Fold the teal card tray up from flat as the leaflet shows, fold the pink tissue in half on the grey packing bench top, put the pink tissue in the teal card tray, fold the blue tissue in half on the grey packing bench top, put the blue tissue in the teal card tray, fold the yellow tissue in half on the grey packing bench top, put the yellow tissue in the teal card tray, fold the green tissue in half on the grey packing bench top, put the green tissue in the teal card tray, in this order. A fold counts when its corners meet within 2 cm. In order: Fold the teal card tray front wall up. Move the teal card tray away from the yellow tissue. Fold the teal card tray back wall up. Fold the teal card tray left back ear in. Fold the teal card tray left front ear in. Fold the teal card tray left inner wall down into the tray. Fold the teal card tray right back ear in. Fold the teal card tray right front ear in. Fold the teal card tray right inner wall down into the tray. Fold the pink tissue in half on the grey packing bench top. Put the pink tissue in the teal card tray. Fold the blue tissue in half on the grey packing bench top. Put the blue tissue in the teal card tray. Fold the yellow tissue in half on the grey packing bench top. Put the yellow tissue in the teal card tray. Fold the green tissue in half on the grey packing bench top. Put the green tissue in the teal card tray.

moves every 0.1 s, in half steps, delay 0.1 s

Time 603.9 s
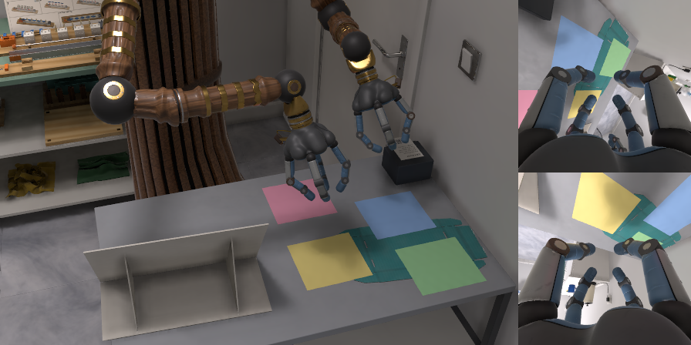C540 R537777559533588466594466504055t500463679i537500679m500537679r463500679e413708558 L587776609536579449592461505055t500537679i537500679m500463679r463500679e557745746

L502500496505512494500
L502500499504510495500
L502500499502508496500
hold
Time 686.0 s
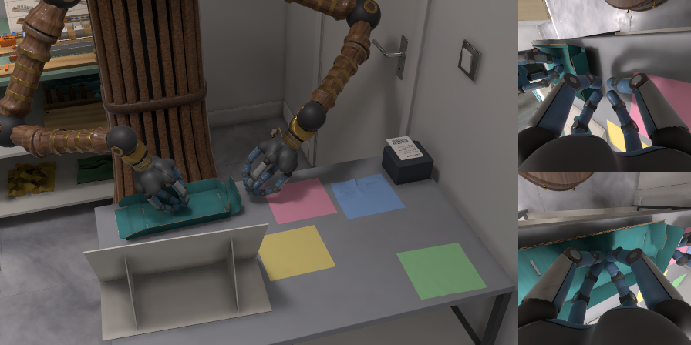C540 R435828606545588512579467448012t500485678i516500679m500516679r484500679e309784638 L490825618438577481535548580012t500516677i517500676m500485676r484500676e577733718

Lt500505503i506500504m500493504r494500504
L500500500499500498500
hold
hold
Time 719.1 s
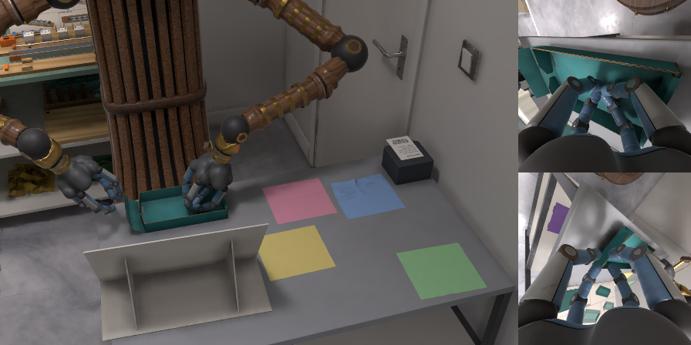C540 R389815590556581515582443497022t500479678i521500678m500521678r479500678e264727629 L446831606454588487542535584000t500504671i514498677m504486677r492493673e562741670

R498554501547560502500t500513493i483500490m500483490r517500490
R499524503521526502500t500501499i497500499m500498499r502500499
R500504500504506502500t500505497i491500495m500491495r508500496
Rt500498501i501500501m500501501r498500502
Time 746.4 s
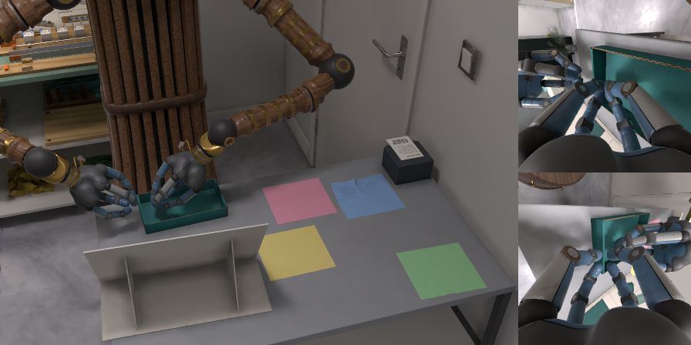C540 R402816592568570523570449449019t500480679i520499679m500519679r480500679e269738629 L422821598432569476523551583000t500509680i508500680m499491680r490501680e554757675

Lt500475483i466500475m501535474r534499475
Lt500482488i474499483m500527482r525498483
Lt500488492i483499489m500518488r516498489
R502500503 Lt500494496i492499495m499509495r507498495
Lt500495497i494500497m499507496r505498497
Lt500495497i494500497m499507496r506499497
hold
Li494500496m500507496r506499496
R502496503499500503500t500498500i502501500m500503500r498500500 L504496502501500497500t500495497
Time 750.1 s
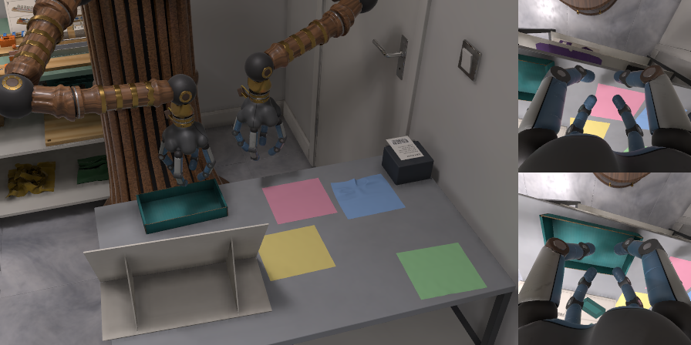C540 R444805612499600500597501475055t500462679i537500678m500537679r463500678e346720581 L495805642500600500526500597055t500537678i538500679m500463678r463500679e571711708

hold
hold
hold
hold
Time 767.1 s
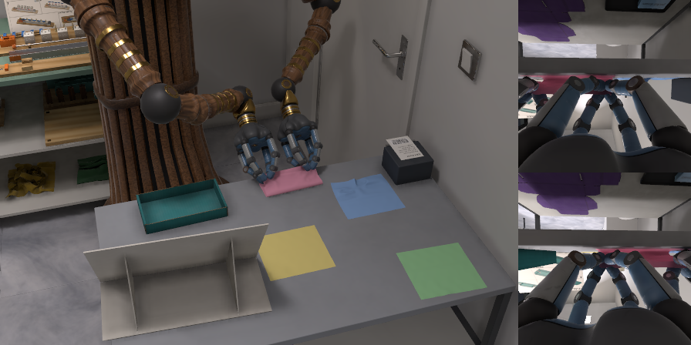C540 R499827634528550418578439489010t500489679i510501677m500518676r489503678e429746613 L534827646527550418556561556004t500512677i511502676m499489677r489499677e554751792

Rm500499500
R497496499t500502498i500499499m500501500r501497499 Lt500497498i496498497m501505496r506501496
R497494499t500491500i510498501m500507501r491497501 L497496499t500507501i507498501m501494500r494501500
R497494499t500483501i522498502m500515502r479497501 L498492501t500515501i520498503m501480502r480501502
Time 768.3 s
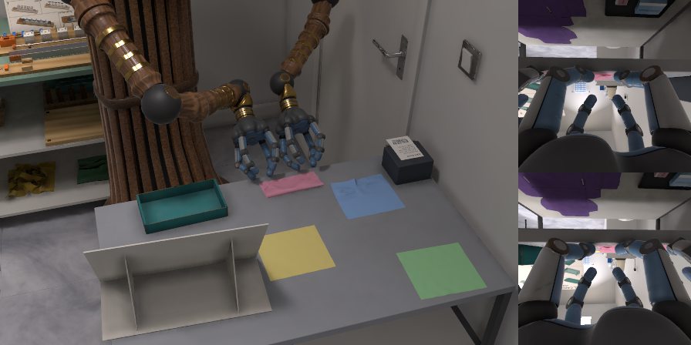C540 R497825640527553420579440487054t500463679i539501678m500537679r463500679e429747615 L533825653526554420555560558055t500537679i540500679m500463679r463500679e554748796

R494482502539500514500i500499500e459482455 L499480503540500512500i498500500
R498480494542500515500i496501499e450482452 L501480494542500512500i497500500
R499480491543500514500i495501499e447484454 L500480490545500513500
R501482487543500514500 L501480487543500514500
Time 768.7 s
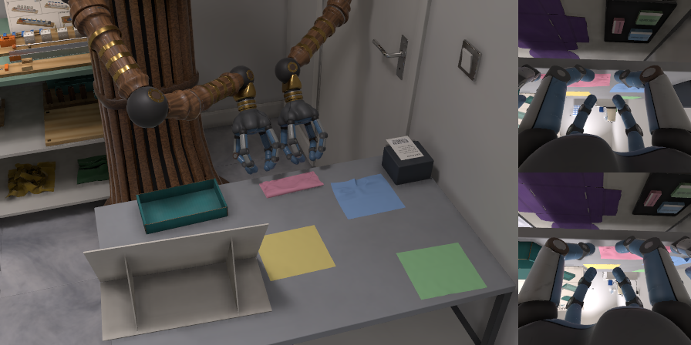C540 R496822641521574436584453473055t500462679i541499679m500537679r463500679e421744606 L533823654521573435550549571055t500538679i539500679m500463679r463500679e571728778

R503484483541500513500 L501482484543500514500
R502486482541500513500 L505484482543500514500
R504488481541500513500e457496476 L505486479543500514500e509384358
R507492478542500515500e468496481 L505490475544500511500e497418371
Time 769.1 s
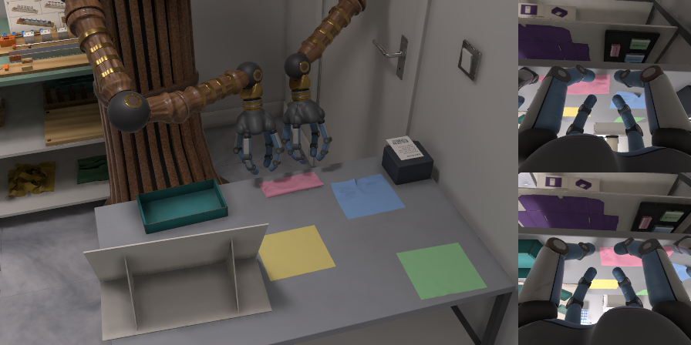C540 R496820639512592462588472461055t500462679i537500679m500537679r463500679e410743599 L534820652513591462546529584055t500538679i538500679m500463679r463500679e580703750

R507498478543502517500e479500490 L505494472543500509500e490474398
R509502477545502520500 L505500472548498510500e486518413
R509502474546502522500 L507502471552498513500e477520392
R505502479535500515500 L501502477540500509500e479514413
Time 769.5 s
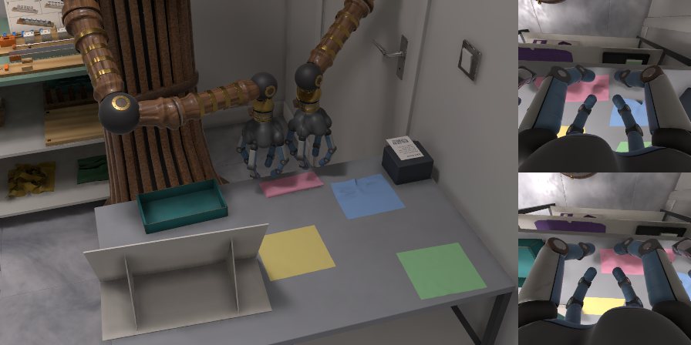C540 R498820635497600497589501455055t500462679i537500679m500537679r463500679e405742596 L536820647504600499544499590055t500538679i538500679m500463679r463500679e578695728

R499500491516500506500e502506503 L497496488e488508457
Re502504503 Le495502486
R496498505 L496498505500500500500
hold
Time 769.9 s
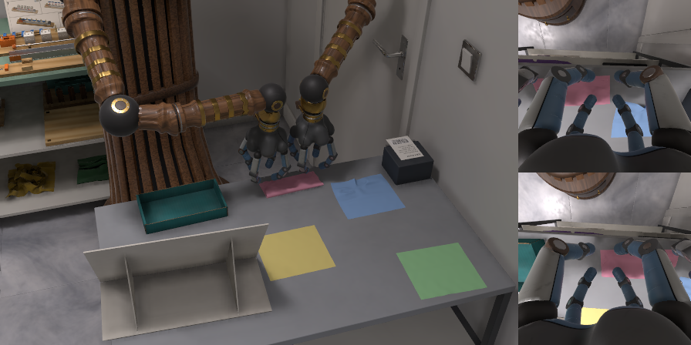C540 R498820633492599509589511456055t500462679i537500679m500537679r463500679e405743597 L536820646502599511544489589055t500538679i538500679m500463679r463500679e576696717

L499500498
hold
R497500499
R494500499 L497498499
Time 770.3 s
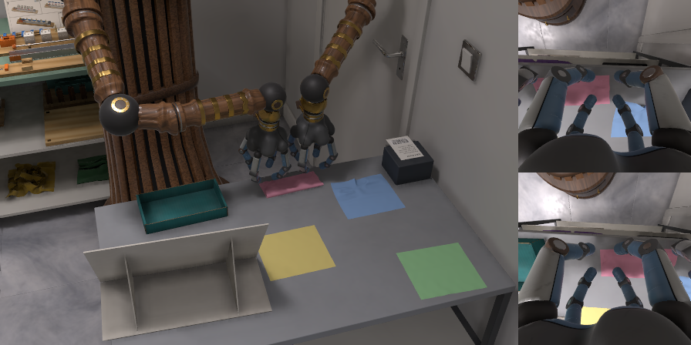C540 R499820633492599508589511455055t500462679i537500679m500537679r463500679e405743597 L536820645501599511544489589055t500538679i538500679m500463679r463500679e576696717

R496500501 L497498499
hold
hold
R499526498500498500500 L498526501500498500500
R498550497 L497550502500496500500
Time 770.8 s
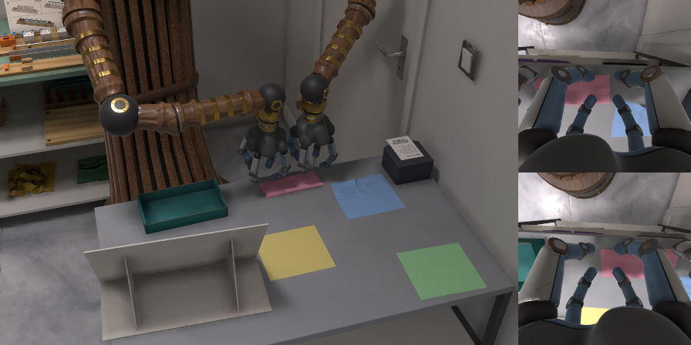C540 R498820633492599508589511455055t500462679i537500679m500537679r463500679e404744597 L536820645502599511544489589055t500538679i538500679m500463679r463500679e576696717

R497544499500498500500 L496544501
R497520499 L497520499e496516491
R496506501 L497506502e497504492
Le498500494
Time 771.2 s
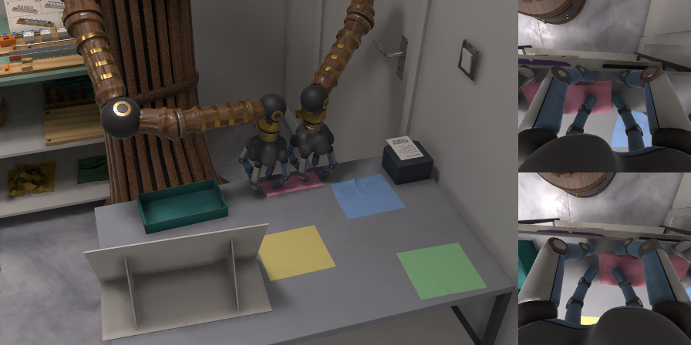C540 R499828632491599508589511457055t500462679i537500679m500537679r463500679e404747599 L536828645501599512543489590055t500538679i538500679m500463679r463500679e575703716

R496500505m500501501 L496500505
R494500509 L496500508500502500500
R494500516500502500500m500502501 L495500513m500499501
R490500521500504500500e504500502 L494500519502504499500m500498501
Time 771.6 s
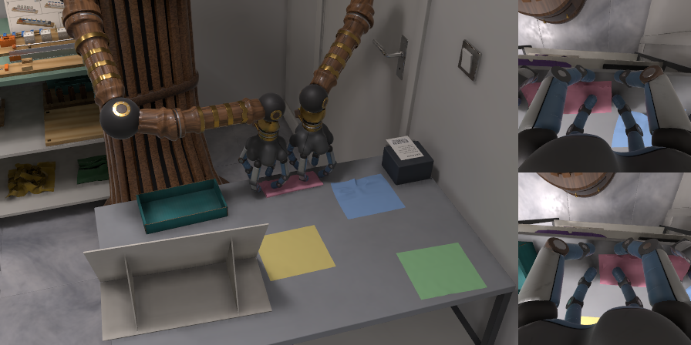C540 R498829633492599508590511457054t500462679i537500679m500536678r463500679e404748599 L535829646501599511543490590055t500538679i538500679m500464679r463500679e575702716

R488500525501504502500 L493500522
R490500524501504502500 L492500520502504499500
R491502526m501502501 L492500520
R490502524500502500500 L493500522500504500500
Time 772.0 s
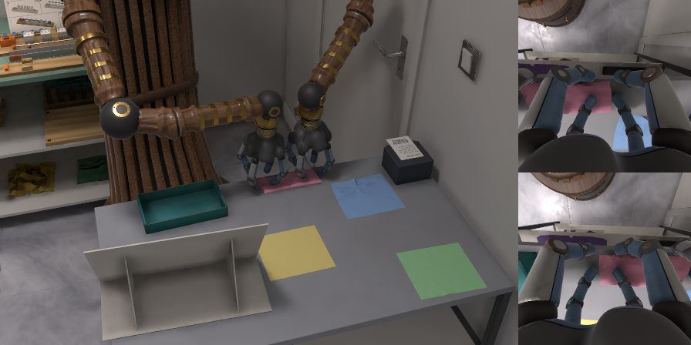C540 R497829638492599508588511454055t500462679i537500679m500537678r463500679e404748599 L534829649502599511546489588055t500538679i538500679m499463679r463500679e576701718

R490500524500504500500 L493500522
R490500524m501502502 L492500520502502499500m501498501
R492502520501502502500 L493500515502502499500
R494502512 L495500511
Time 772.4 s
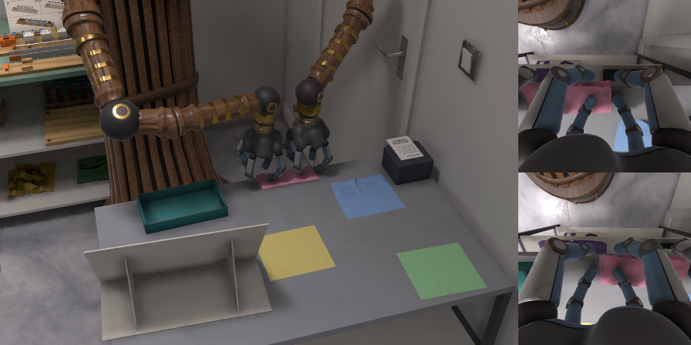C540 R496829642493599508587510452055t500462679i537500679m500537679r463500679e403750600 L533829653502599510547490588055t500538679i538500679m499463679r463500679e577701721

R496502508
hold
L498500504
hold
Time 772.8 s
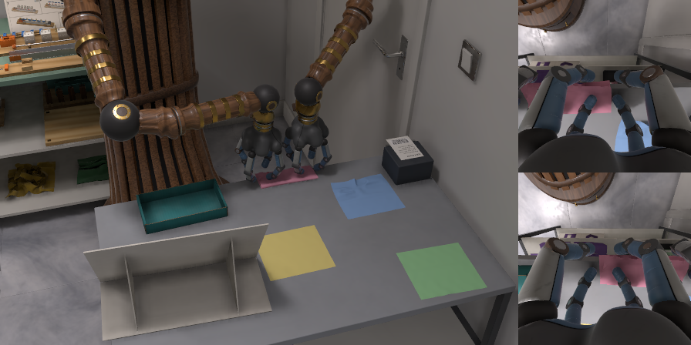C540 R495829644493599508587510451055t500462679i537500679m500537679r463500679e403750600 L533829655502599511548490587055t500538679i538500679m500463679r463500679e577701721

Lm501498501
hold
R495502503497500499500m501503501 L498500504497502499500
R495506506482500491500 L497504507481502496500e509490530
R492508510464498483500e507490495 L498506511461500496500e514496570
R491506511455498480500 L496506515451502495500m501498501e515530614
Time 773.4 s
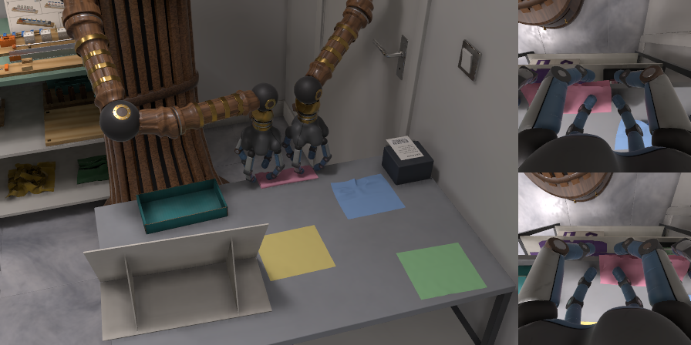C540 R495829644494600505587508451055t500462679i537500679m500537679r463500679e403750600 L533829655502600508548492587055t500538679i538500679m500463679r463500679e578700724

R494508512454500483500 L495508513451502492500e506570632
R495510511455500485500m500500499 L494508509453500488500m500501500e491592632
R496510508455500487500m499498499 L495510506454500486500e478598631
R496512505455500487500 L493510505452500487500m499501500e461604631
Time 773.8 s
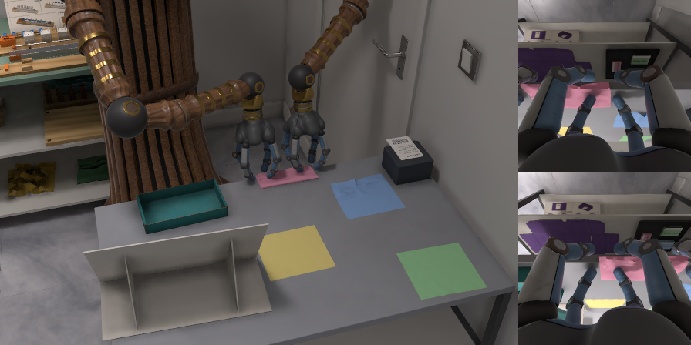C540 R494831645509595469586478455057t500462679i537500679m501539680r463500679e408749601 L533831656508595470550522584057t500538679i538500679m501462680r463500679e579712750

R498512504455500487500 L495512503452498487500
R497512502455500487500 L497512502452498487500
R497512502455500487500t500501500i498500500m500498500r502500500 L496510501454500486500t500497500i497500500m500504500r503500500
R498512501455500487500t500507500i492500500m500492500r508500500 L496508501455500487500t500491500i492500500m500509500r508500500
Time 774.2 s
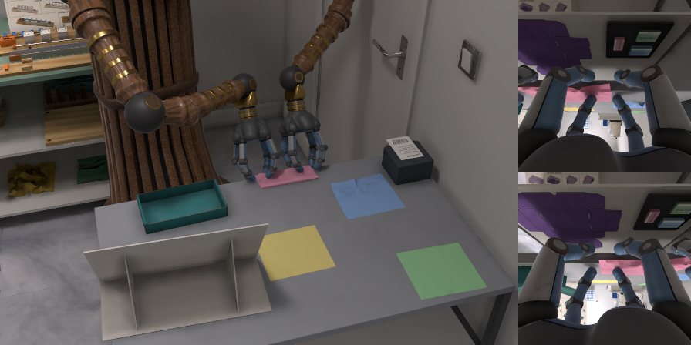C540 R494833645516581444584459464056t500462679i537500679m500538679r463500679e419750609 L533833656516581444552541575056t500538679i538500679m500462679r463500679e568734779

R499510498458500488500t500511500i488500500m500488500r512500500e552512554 L496508498455500487500t500487500i487500500m500514500r513500500e386600610
R500506500464500491500t500511500i488500500m500488500r512500500 L496506498463500489500t500487499i487500499m500514499r513500499e402578580
R501500502475500493500t500512500i487500499m501501499r499500499 L494502502475500493500t500487499i487500499m500502498r513500499e432548549
R499500503487500495500t500512500i487501499 L497500502485500496500t500499499i486499499m501499498r500501499e465522524
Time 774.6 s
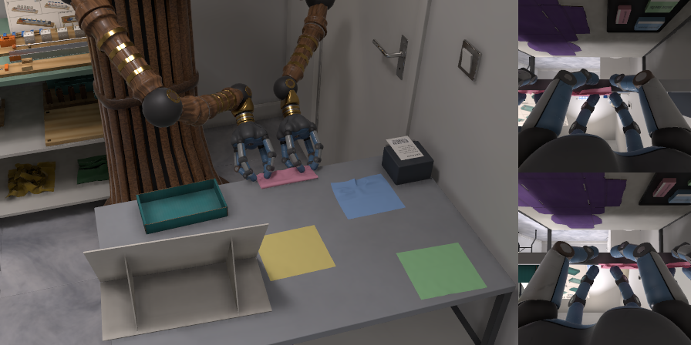C540 R495835644523555420579441482036t500473679i527499679m499528680r472501680e429753619 L532834655522556420557559557033t500526680i528501680m499473681r473499680e548753801

R500498500t500507500i492501499m501498499r502499499 L496498498t500497499i496499498m501507498r505501498e493504505
R499496498t500500498i494502496m500489498r511500498 L498494497t500495497i492498495m500513497r509501495e510494493
R498494497t500502497i490502494m500482496r518500496 Lm500513497r511501496e516490489
R499492498t500505496i488502493m500483494r516500494 L497494499
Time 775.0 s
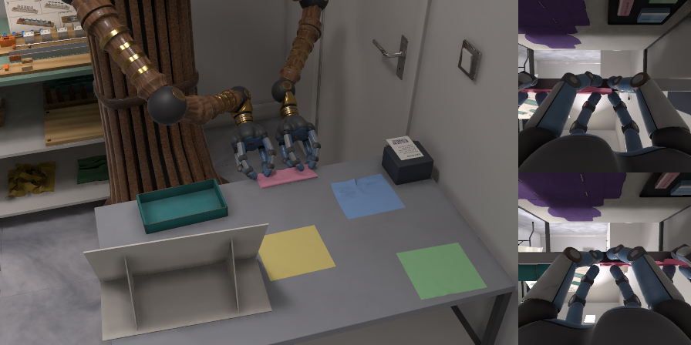C540 R495834645524550417577438485024t500483678i520498679m500526678r474500678e431754622 L532834655523550417558561553022t500520678i521502678m500478678r479499678e545754803

R500494500t500502500i495501498m500492498r507499498 L497494499r505501498
R499496503i499501500m501497499 L498494501
Rt500499501i500501501m501499500 L498494501
R497496502i499501500m501499500r501499500 L497496502t500499500m500502499
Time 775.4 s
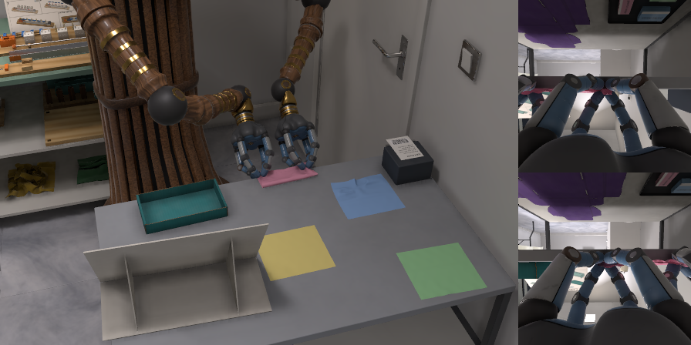C540 R495833645524550417577438485010t500485677i513499675m499515676r485501675e432754622 L532833655523550417558562553011t500516676i516501676m500486676r486500675e546753803

Rt500501500m501498500r502500500 L497496502i498499499m500502499r501500500
Rt500501499i498500499m500498499r502500499 Li500499500m500501500r500500501
Rt500497502i506500503m500505503r494500503
Rt500501502i501501503m500501503r498500503 Li499500500
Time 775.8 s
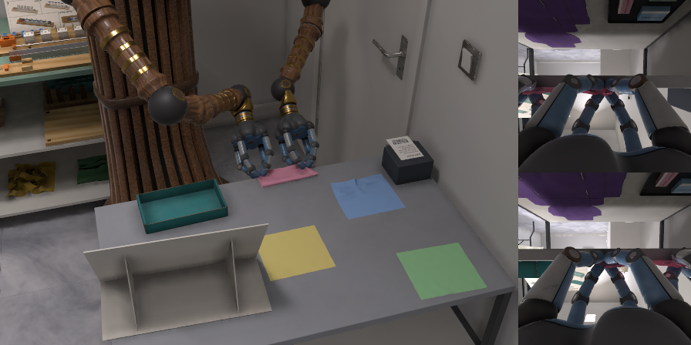C540 R495833645524550417577438485009t500485677i512499676m500514676r486500675e432754622 L531833655523550417558562553009t500515676i515500675m500487676r486500675e546753803

Rt500501502r499500503 Lm500501499r501500499
R498498501t500503500m500496500r502500501 Lt500499500m500502499r502500499
R499496503t500501500m500498499e512490504 L498498504i498500499e492504506
R499496503t500504498i495501497m500494497r506500497e518484505 L498496504e488506511
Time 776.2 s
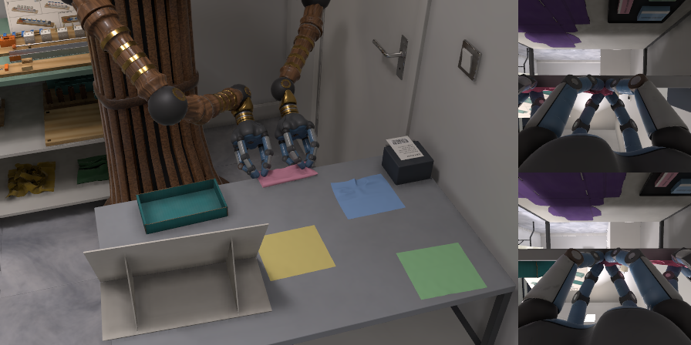C540 R495833645524550417577438485011t500485679i514500678m500516679r484500679e432754622 L531833655523550417558562553008t500515676i515500676m500488676r486500676e546753803

R499496503t500507497i490500495m500490495r510500495e514488503 L498494504t500499500m500502499r502500499
R498496504t500507496i489500494m501489494r510500494e508492502 Li498500499m500503499
R497496502e507494503 L498496501i497500499r503500499
Rt500506497 Lt500498499
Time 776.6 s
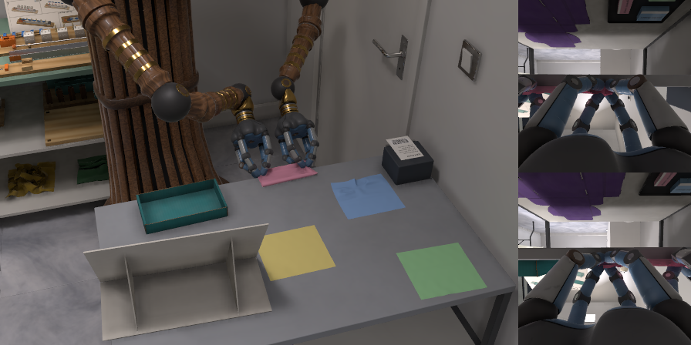C540 R495832646524550417577438485004t500489677i512499678m498512677r488501677e434751623 L531832656523550417558562553007t500514677i515501676m500488676r487500676e544754805

Lm500503498
Li496499498m500504498r504500498
Lt500498499
Lt500497499
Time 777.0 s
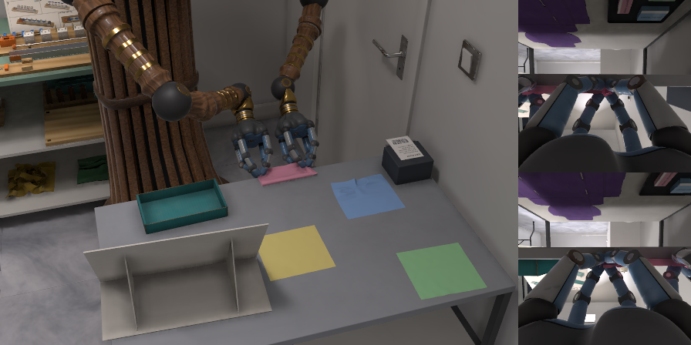C540 R495832646524550417577438485003t500489677i512499677m499512677r488501677e435750623 L531832656523550417558562553006t500514676i514501676m499488676r487500676e544753805

Li496499498
Lm501505498r505500498
Li495499498
L497498502t500497498m501506497r506500497
R497496502 Lt500496498i494499497
Le493506505
L498496501i494499497m501507496
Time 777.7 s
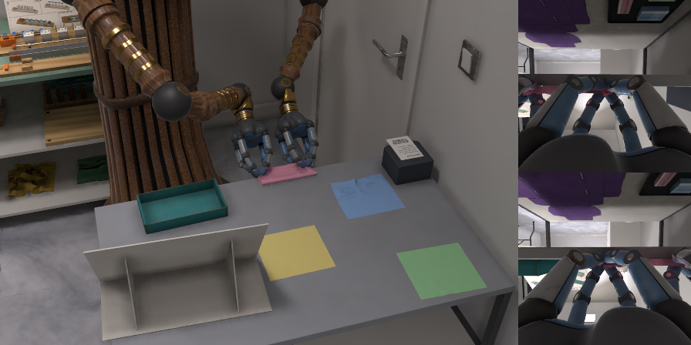C540 R495832646524550417577438485003t500489677i512498677m499512677r488501677e435750623 L531832656523550417558562553005t500513677i514501676m499489676r487500676e544753805

Lt500496498i493499497r507501496
L498498501
hold
hold
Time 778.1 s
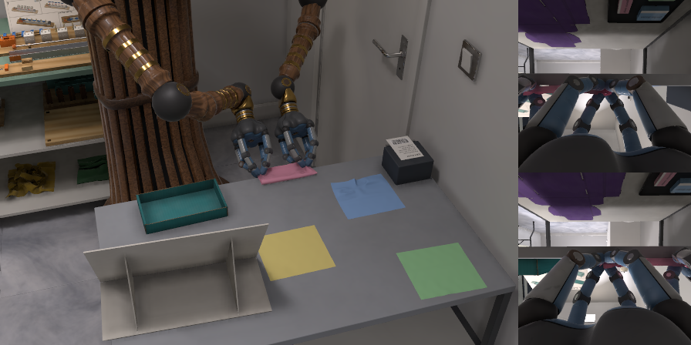C540 R495832646524550417577438485003t500489677i512498677m499512677r488501677e435751622 L531832656523550417558562553005t500513677i513501676m499489676r487499676e543754806

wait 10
R499488498504500502500e500486490 L498486501506500501500e539470476
R499474496512500504500e495474475 L499470498514500503500e572444456
R500456490523500506500 L500454493523500506500e597416429
R499442488530500508500 L499444488529500507500e605398406
